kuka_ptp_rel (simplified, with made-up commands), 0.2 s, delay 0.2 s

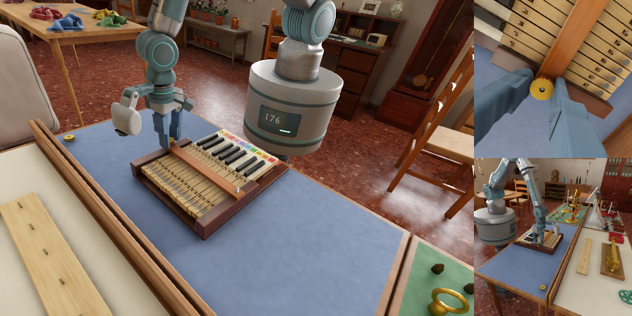R joints 31 43 113 0 23 64, 459 -255 800, 0 0 -100, 100 -10 0, 27. Torso joints 183. Base. Camera 920 119 1196, -76 -25 -60, -39 92 10

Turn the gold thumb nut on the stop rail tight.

PTP_REL {A1 0.65, A2 -0.25, A3 0.40, A4 0.30, A5 -0.25, A6 24.46}
GRIP(0.0)
